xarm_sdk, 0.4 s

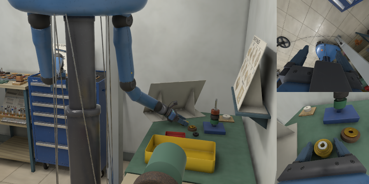R 233 -648 840, -7 -87 -50, -100 8 0, 71. L 523 199 1006, 0 0 -100, 0 -100 0, 94. Base. Camera -1531 -89 1568, 95 -13 -28, -13 -99 2
right.set_servo_cartesian([233.3, -648.4, 839.6, -179.6, -60.3, -94.9])
right.set_gripper_position(641)
left.set_servo_cartesian([522.8, 199.4, 1005.6, -180.0, 0.0, 0.0])
left.set_gripper_position(850)
base.move(0.0, 0.0, 0.0)

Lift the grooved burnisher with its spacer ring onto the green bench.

right.set_servo_cartesian([231.7, -645.6, 857.8, -179.7, -60.3, -94.8])
left.set_servo_cartesian([522.9, 199.3, 1005.6, -180.0, 0.0, 0.0])
base.move(-0.1, 0.1, 0.0)
